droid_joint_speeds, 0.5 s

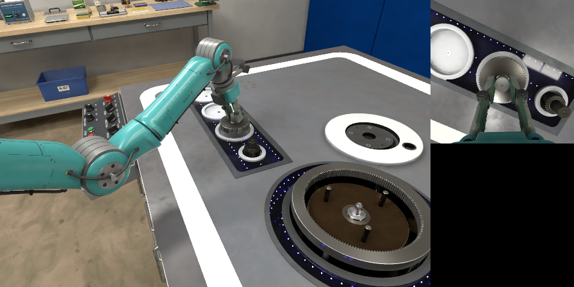R joints 18 50 66 0 -96 0, 1080 -251 67, 32 -10 -94, -31 -95 0, 25. Camera 322 -559 538, 73 37 -58, 42 -91 -5

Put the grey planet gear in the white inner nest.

[0.00, -0.01, -0.01, 0.00, 0.02, 0.00, 1.00]
